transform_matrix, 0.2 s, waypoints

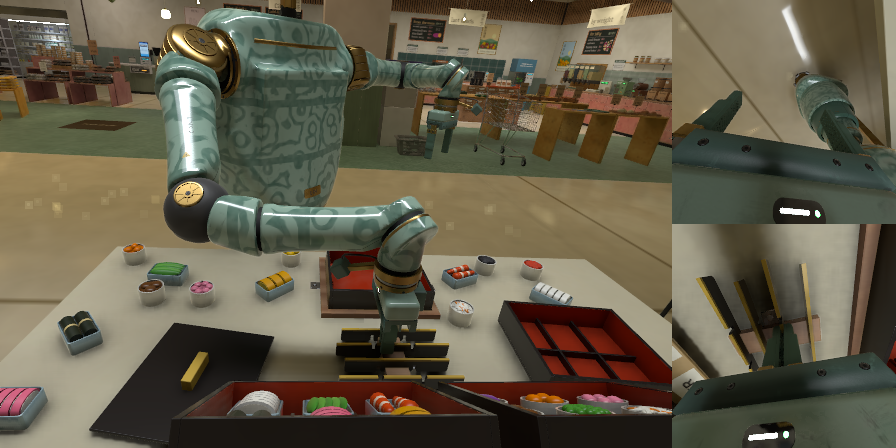R 512 -218 28, 1 1 -100, -67 74 0, 3. L 291 398 209, -1 0 -100, 0 -100 0, 110. Base. Camera 707 -640 447, -54 73 -42, 78 62 7
right matrix: -0.742 -0.671 0.009 0.512 -0.671 0.742 0.007 -0.218 -0.011 -0.001 -1.000 0.028; gripper: 0.003
left matrix: 1.000 0.000 -0.008 0.291 0.000 -1.000 -0.001 0.398 -0.008 0.001 -1.000 0.209; gripper: 0.110
base: 0.000 0.000 0.000

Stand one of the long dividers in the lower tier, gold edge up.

right matrix: -0.742 -0.671 0.010 0.513 -0.671 0.742 0.006 -0.218 -0.011 -0.002 -1.000 0.034; gripper: 0.000
